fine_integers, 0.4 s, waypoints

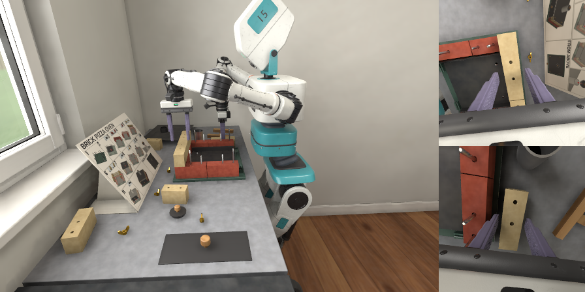R 280 -166 54, 0 0 -100, -1 -100 0, 59. L 478 114 170, 0 0 -100, 100 -1 0, 59. Base. Camera 321 1106 521, -1 -93 -37, -100 3 -3
27961,-16573,5365,31414,-177,-68,5889,47805,11409,17007,-22286,-22103,-36,5872,0,0,0

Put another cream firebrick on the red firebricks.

27960,-16586,5964,31398,-94,66,3387,47802,11404,17001,-22296,-22119,-81,5872,-40,-1,-3
